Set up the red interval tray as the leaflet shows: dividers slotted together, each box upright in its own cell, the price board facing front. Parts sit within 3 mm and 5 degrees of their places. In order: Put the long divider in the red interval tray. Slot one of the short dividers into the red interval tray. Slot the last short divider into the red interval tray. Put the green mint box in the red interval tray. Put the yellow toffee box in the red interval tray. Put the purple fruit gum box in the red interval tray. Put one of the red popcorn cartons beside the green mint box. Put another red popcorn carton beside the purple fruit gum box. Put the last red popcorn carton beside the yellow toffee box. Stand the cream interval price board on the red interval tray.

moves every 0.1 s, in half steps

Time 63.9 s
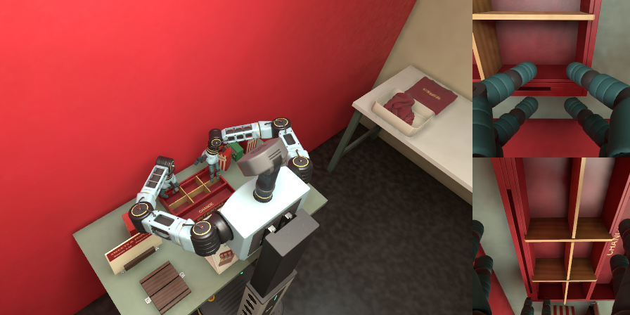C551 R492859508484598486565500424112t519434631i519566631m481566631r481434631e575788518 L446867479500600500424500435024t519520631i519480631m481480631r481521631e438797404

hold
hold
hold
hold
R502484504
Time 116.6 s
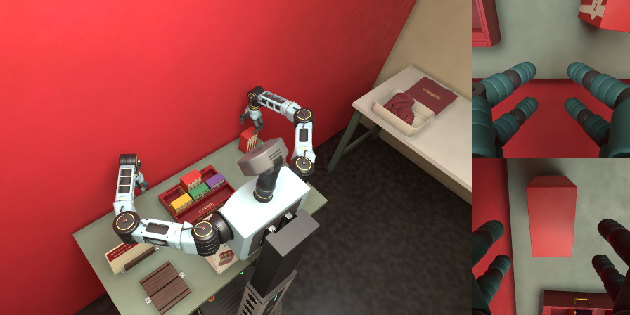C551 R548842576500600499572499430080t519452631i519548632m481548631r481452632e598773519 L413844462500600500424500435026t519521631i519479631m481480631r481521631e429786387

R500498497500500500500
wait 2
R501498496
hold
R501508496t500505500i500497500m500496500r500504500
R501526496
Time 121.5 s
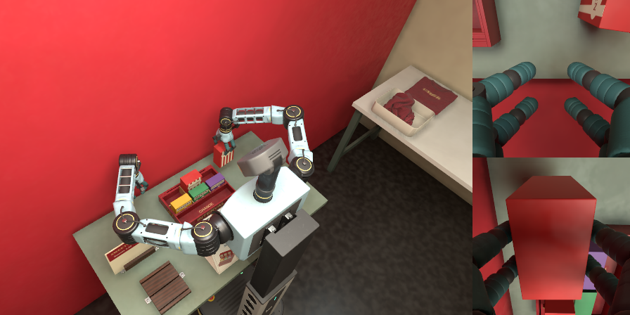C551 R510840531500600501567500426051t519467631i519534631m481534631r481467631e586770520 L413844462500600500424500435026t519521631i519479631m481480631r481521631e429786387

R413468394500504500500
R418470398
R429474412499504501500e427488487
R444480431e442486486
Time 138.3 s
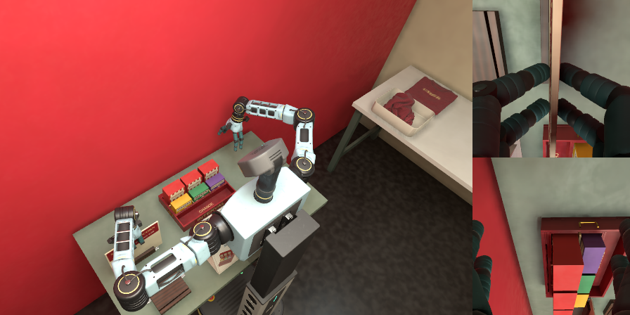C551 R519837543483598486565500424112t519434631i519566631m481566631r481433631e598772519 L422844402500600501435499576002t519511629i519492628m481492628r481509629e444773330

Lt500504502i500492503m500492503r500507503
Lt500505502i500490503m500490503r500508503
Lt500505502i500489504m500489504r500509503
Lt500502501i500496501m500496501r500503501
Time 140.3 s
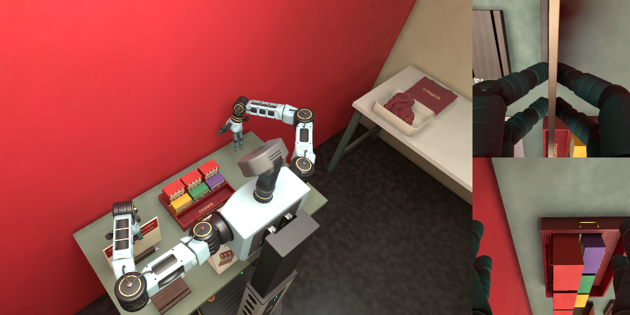C551 R519837543483598486565500424112t519434631i519566631m481566631r481433631e598772519 L422833402500600501435499576000t519506630i519493630m481493631r481506631e445772329

L498374523
L496374540
L493382560
L491404585499500501500
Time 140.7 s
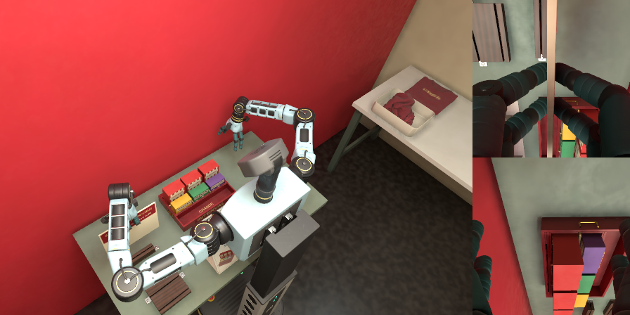C551 R519837542483598486565500424112t519434631i519566631m481566631r481433631e598772519 L421815408499600501435499576000t518506630i519493630m481493631r481506631e440773335

L493430609
L498456625e439506635
L504470633499500501500e450502640
Re497500500 L514478637497500503500e465496643
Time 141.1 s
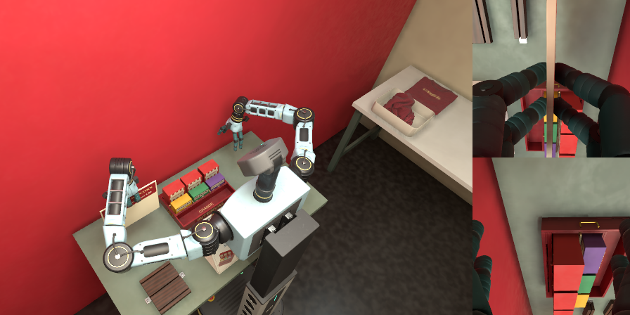C551 R519837543483598486565500424112t519434631i519566631m481566631r481433631e598771519 L419805430499600499435500576000t518506630i519493630m481493631r481506631e430774355

Re499502499 L522482637e477484641
L532482635e491466632
L541482632500500503500e504452627
L549480629500500506500e515446624
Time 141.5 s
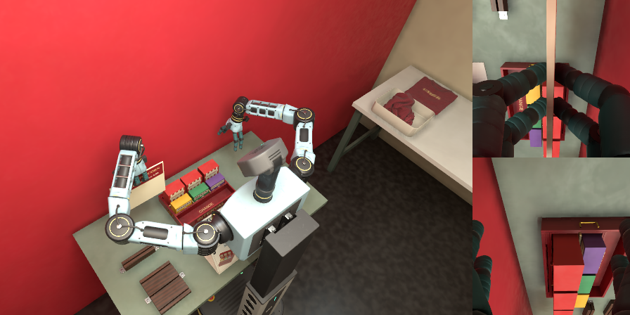C551 R519837543483598486565500424112t519434631i519566631m481566631r481433631e598772519 L424803453499600498435501576000t518506630i519493630m481493631r481506631e428770378

L558480626
L566480620
L574484617500500503500
L583490611
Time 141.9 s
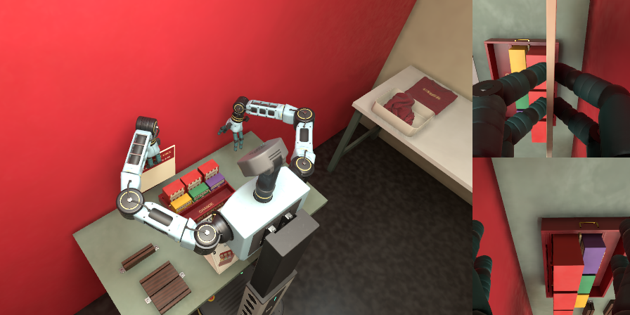C551 R519837543483598486565500424112t519434631i519566631m481566631r481433631e598772519 L435800473497600497435501576000t518506630i519493630m481493631r481506631e432764398

L591498605500500503500
L595514598
L597534589
L591560575501502501500
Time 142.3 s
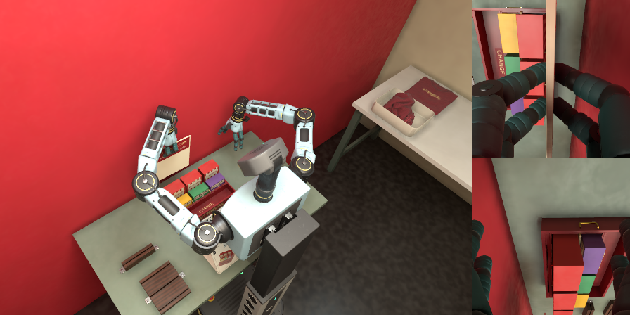C551 R519837543483598486565500424112t519434631i519566631m481566631r481433631e598772519 L450803490496600496435501576000t518506630i519493630m481493631r481506631e442763416

L582584561501502501500
L564600543
L545608528501500501500
L527598515
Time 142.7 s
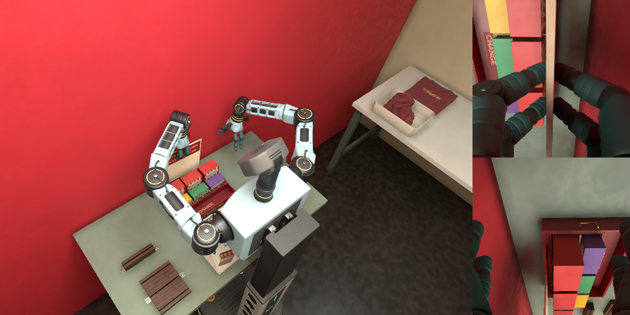C551 R519837543483598486565500424112t519434631i519566631m481566631r481433631e598772519 L460819498496600495435501576000t518506630i519493630m481493631r481506631e449769424

L514580505
L506552500
L503528497
Lt500474482m500540464r500460463
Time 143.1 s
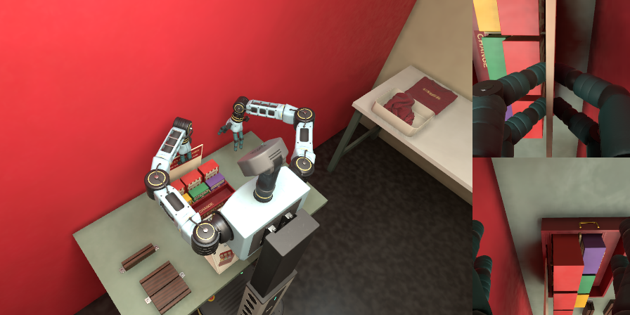C551 R519837543483598486565500424112t519434631i519566631m481566631r481433631e598772519 L462828499495600496435500576000t518506630i519493630m481493631r481506631e450774426

hold
hold
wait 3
L498498493
hold
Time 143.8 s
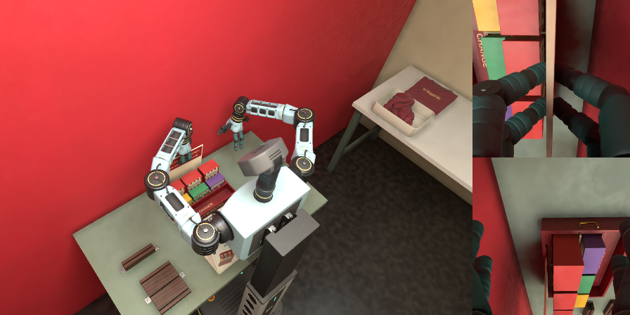C551 R519837543483598486565500424112t519434631i519566631m481566631r481433631e598772519 L462828499496600496435500576000t518506630i519493630m481493631r481506631e450774425

L497498494
hold
hold
hold
L504500493500498500500
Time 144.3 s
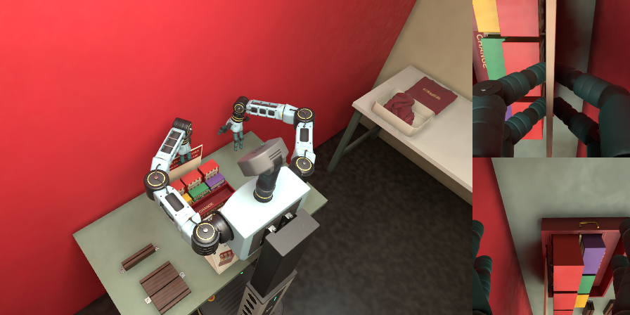C551 R519837543483598486565500424112t519434631i519566631m481566631r481433631e598772519 L461828499496600496435500576000t518506630i519493630m481493631r481506631e449774425

L508504491
L507510493501498499500
L504514493
L503514497
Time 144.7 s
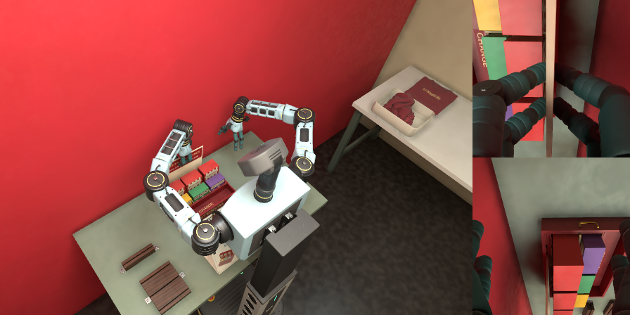C551 R519837543483598486565500424112t519434631i519566631m481566631r481433631e598772519 L462830498496600496434500576000t518506630i519493630m481493631r481506631e449775425

L503510500
L506504503
L509502505
L507500507
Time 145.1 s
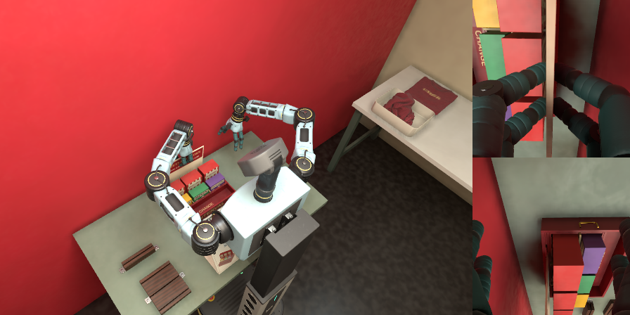C551 R519837543483598486565500424112t519434631i519566631m481566631r481433631e598772519 L463831499496600496434500576000t519506630i519493630m481493630r481506631e450776425

L507500510
L507500510t501474483i499540464
L509498508
L507498507
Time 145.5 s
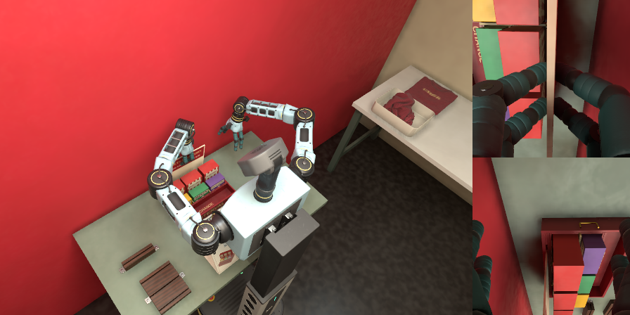C551 R519837543483598486565500424112t519434631i519566631m481566631r481433631e598772519 L465832501496600496434501576000t519506630i519493630m481493630r481506631e452776427

L509498508
L507498510
L509498508
L507500504
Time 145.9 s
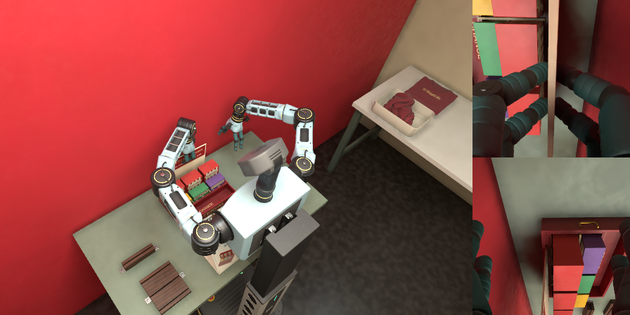C551 R519837543483598486565500424112t519434631i519566631m481566631r481433631e598772519 L466832503496600496435501576000t519506630i519493630m481493630r481506631e454776429

L507500498
L507504496
L507504496
L505504494
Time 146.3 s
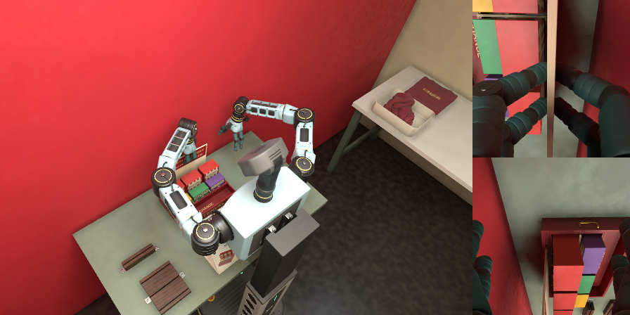C551 R519837543483598486565500424112t519434631i519566631m481566631r481433631e598772519 L467833503496600496434500576000t519506630i519493630m481493630r481506631e455776430

hold
hold
hold
L500498497
L503498500
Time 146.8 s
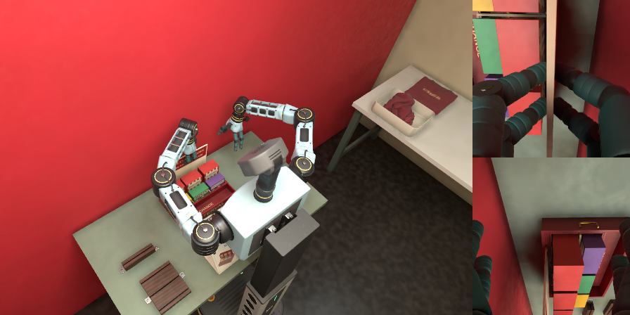C551 R519837543483598486565500424112t519434631i519566631m481566631r481433631e598772519 L467833503496600496434500575000t519506630i519493630m481493630r481506631e455776430

L507498501
L507500501
L504502498501500499500
L498502496503500497500
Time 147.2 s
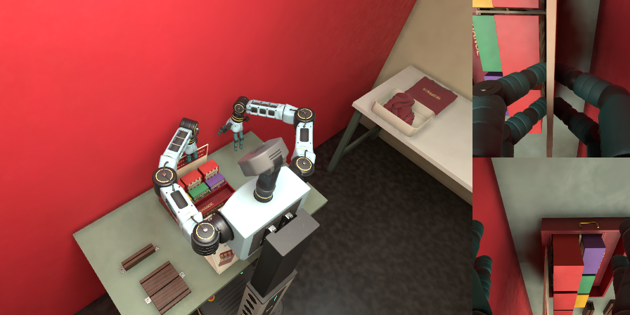C551 R519837543483598486565500424112t519434631i519566631m481566631r481433631e598772519 L468833504497600496434501576000t519506630i519493630m481493630r481506631e456777430

L496504493504500496500t500475484m500540463r500460462
L494504492504500496500
L494506489504500496500
L493504490505500494500
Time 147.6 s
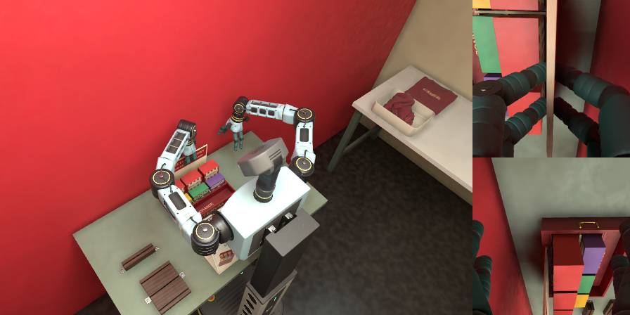C551 R519837543483598486565500424112t519434631i519566631m481566631r481433631e598772519 L467835503499600498434500575000t519506630i519493630m481493630r481506631e454777429

L493504490
L493504490
L494504492
L498506493501500499500
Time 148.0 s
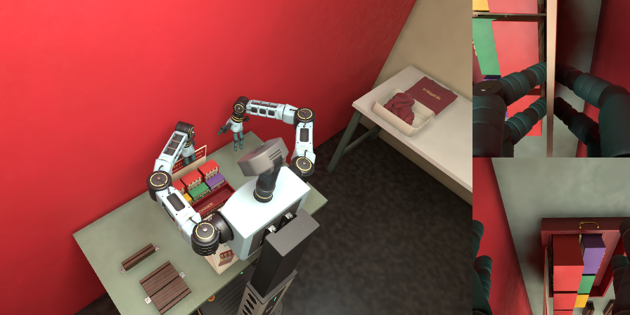C551 R519837543483598486565500424112t519434631i519566631m481566631r481433631e598772519 L466835502500600500435500576000t519506630i519493630m481493630r481506631e451778427

L500510494
L498512496
L498512496
L498510496
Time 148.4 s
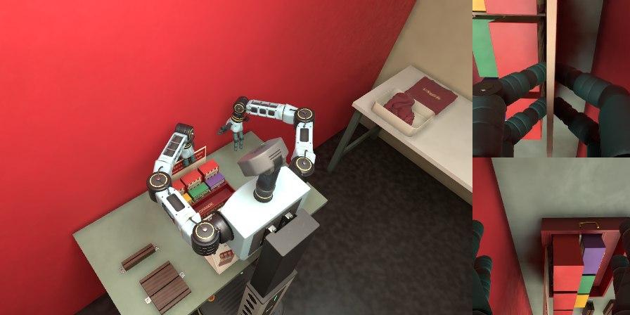C551 R519837543483598486565500424112t519434631i519566631m481566631r481433631e598772519 L466838502501600500434501576000t519506630i519493630m481493630r481506631e451779427

L501510496
L501510496
L501510496
L500510497
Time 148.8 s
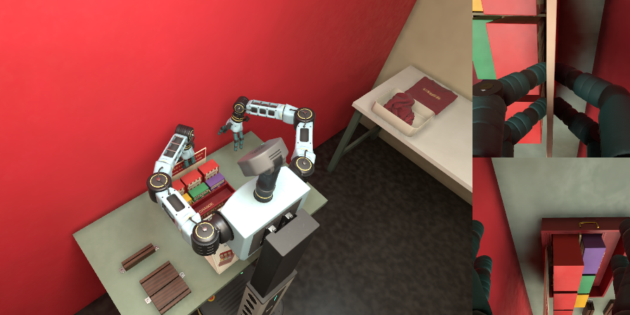C551 R519837543483598486565500424112t519434631i519566631m481566631r481433631e598772519 L466840502501600500434501576000t519506630i519493630m481493630r481506631e451780427

L500512497
L498512496
L500512494
L500510494
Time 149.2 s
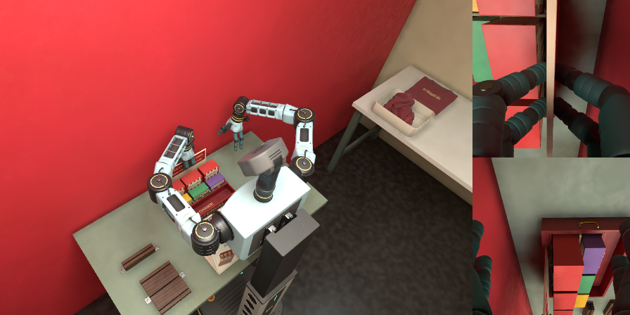C551 R519837543483598486565500424112t519434631i519566631m481566631r481433631e598772519 L466842502501600500434501576000t519506630i519493630m481493630r481506631e451781427

L501510496
L500510497
L500510497
hold
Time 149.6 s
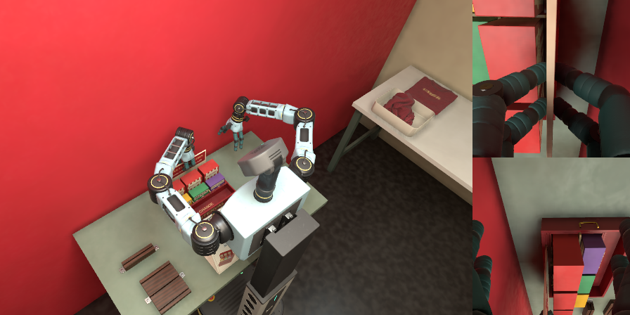C551 R519837543483598486565500424112t519434631i519566631m481566631r481433631e598772519 L466844502501600500435501576000t519506630i519493630m481493630r481506631e452782427

hold
L500498497
hold
hold
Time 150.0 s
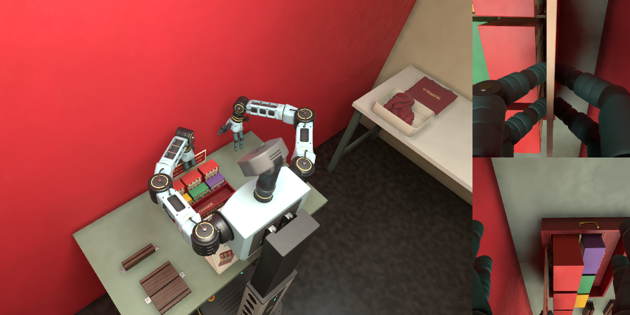C551 R519837543483598486565500424112t519434631i519566631m481566631r481433631e598772519 L466844502501600500435501576000t519506630i519493630m481493630r481506631e452782427

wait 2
L501500496t500483491i500530479m500530479r500470478
L501502496t500496498i500508496m500508496r500492496
Lt500501500i500498500m500498500r500501500
L498504496t500503500i500496500m500496500r500503500
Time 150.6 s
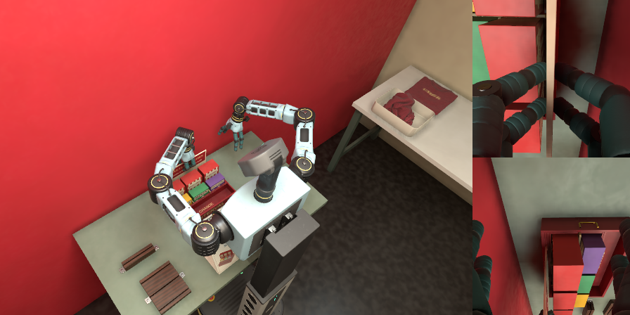C551 R519837543483598486565500424112t519434631i519566631m481566631r481433631e598772519 L466844502501600500434500576001t519508630i519491631m481491631r481508631e452782427

Lt500506500i500493500m500494500r500508500
Lt500521500i500480499m500480499r500522499
Lt500524501i500477500m500477500r500525500
L501498496t500518501i500482500m500482500r500518500
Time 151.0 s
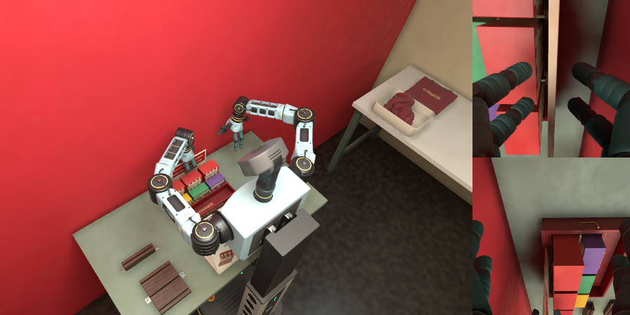C551 R519837543483598486565500424112t519434631i519566631m481566631r481433631e598772519 L466845502501600500434501576040t519529631i519473631m481472631r481528631e452783427

Li500491500
Lm500497500
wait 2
L500492497
L498474496
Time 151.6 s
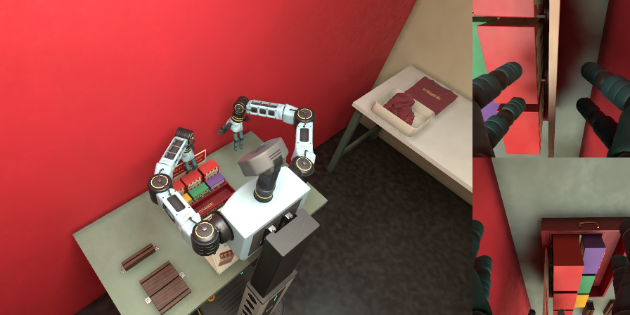C551 R519837543483598486565500424112t519434631i519566631m481566631r481433631e598772519 L466844502501600500434501576049t519533631i519467631m481467631r481533631e452782427

L496448493
L490420488
L482400478
L468394464
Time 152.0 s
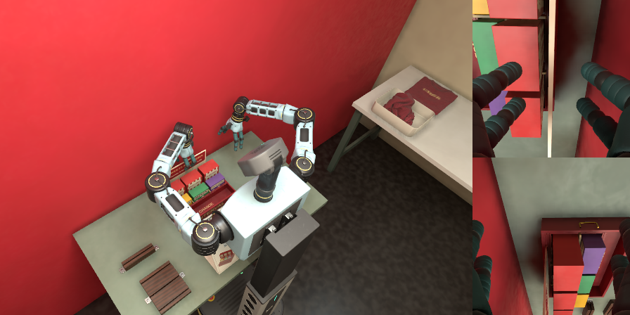C551 R519837543483598486565500424112t519434631i519566631m481566631r481433631e598772519 L465833501501600501434500575049t519533631i519467631m481467631r481533631e449777425

L450404445
L435430423
L426458403
L424478388497500500500
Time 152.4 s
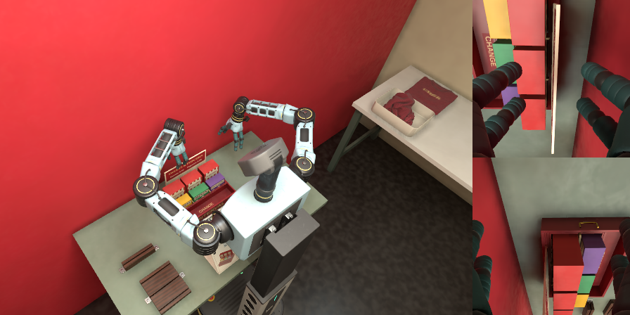C551 R519837543483598486565500424112t519434631i519566631m481566631r481433631e598772519 L455820490501600501434500575049t519533631i519467631m481467631r481533631e440772414

L431490378
L441496370
L451498366
L462500360
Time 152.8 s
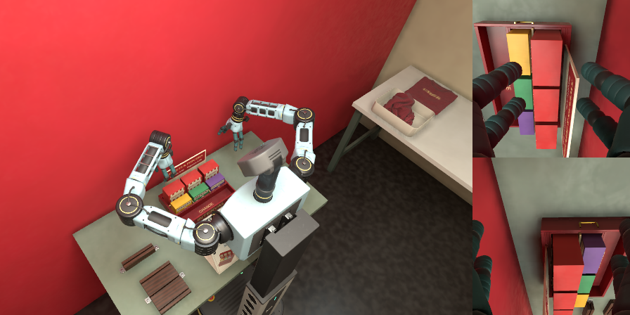C551 R519837543483598486565500424112t519434631i519566631m481566631r481433631e598772519 L445819470500600501434499575049t519533631i519467631m481467631r481533631e430772394

L473500359
L485500365
L493498376
L500500398
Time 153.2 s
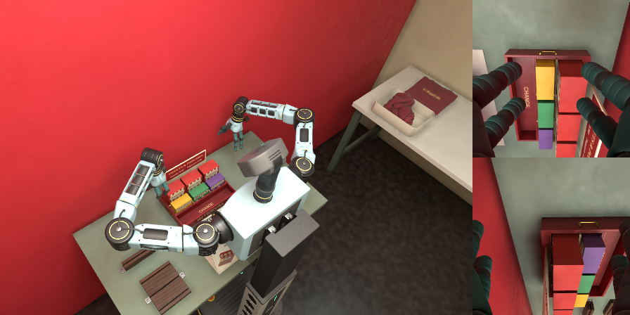C551 R519837543483598486565500424112t519434631i519566631m481566631r481433631e598772519 L441819448500600501434499575049t519533631i519467631m481467631r481533631e427773373

L505500425
L504500455
L504500479497500500500
hold
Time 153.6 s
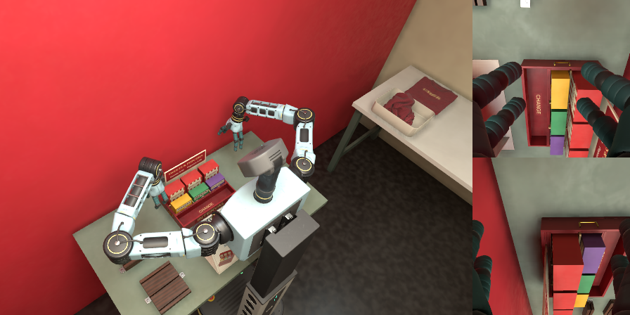C551 R519837543483598486565500424112t519434631i519566631m481566631r481433631e598772519 L441819438500600500434500575049t519533631i519467631m481467631r481533631e428774363

hold
hold
hold
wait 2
L503500500
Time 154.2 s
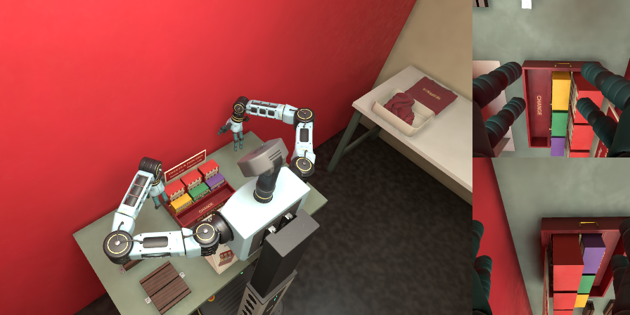C551 R519837543483598486565500424112t519434631i519566631m481566631r481433631e598772519 L442819438500600500434500575049t519533631i519467631m481467631r481533631e428774364

hold
hold
hold
hold
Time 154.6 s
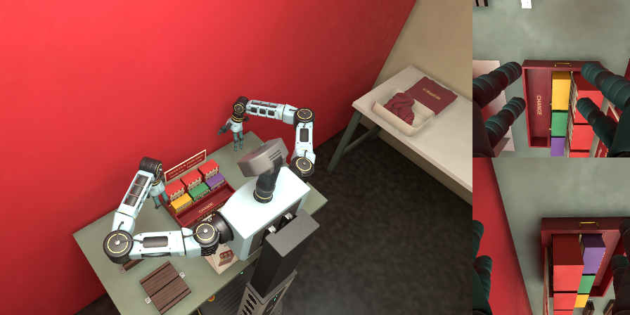C551 R519837543483598486565500424112t519434631i519566631m481566631r481433631e598772519 L442819438500600500434500575049t519533631i519467631m481467631r481533631e428774364

hold
hold
hold
hold
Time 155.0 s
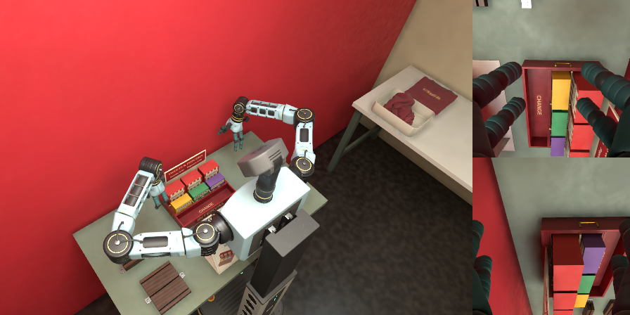C551 R519837543483598486565500424112t519434631i519566631m481566631r481433631e598772519 L442819438500600500434500575049t519533631i519467631m481467631r481533631e428774364

done
